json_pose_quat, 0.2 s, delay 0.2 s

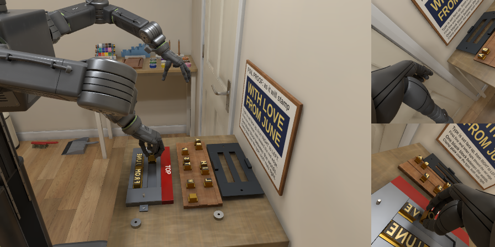R 426 -37 58, 0 0 -100, 100 -1 0, 15, tips 13 25 104, 20 52 105, 5 53 105, -8 35 47, -19 35 43. L 529 264 213, 0 0 -100, -97 26 0, 81, tips 13 10 103, 18 -89 104, 3 -90 105, -11 -90 102, -24 -88 86. Base. Camera 462 -766 555, 9 88 -47, 99 -11 0
{"right": {"position": [0.426, -0.037, 0.058], "rotation": [0.001, 0.711, 0.703, 0.000], "gripper": 0.015, "thumb": [0.013, 0.025, 0.104], "index": [0.020, 0.052, 0.105], "middle": [0.005, 0.053, 0.105], "ring": [-0.008, 0.035, 0.047], "little": [-0.019, 0.035, 0.043]}, "left": {"position": [0.529, 0.264, 0.213], "rotation": [0.002, 0.608, -0.794, 0.001], "gripper": 0.081, "thumb": [0.013, 0.010, 0.103], "index": [0.018, -0.089, 0.104], "middle": [0.003, -0.090, 0.105], "ring": [-0.011, -0.090, 0.102], "little": [-0.024, -0.088, 0.086]}, "base": [0.000, 0.000, 0.000]}

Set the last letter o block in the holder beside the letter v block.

{"right": {"position": [0.426, -0.034, 0.038], "rotation": [0.004, 0.717, 0.697, 0.002], "gripper": 0.001, "thumb": [0.015, 0.044, 0.097], "index": [0.019, 0.043, 0.102], "middle": [0.004, 0.044, 0.102], "ring": [-0.008, 0.034, 0.047], "little": [-0.018, 0.036, 0.043]}, "left": {"rotation": [0.001, 0.608, -0.794, 0.000]}}
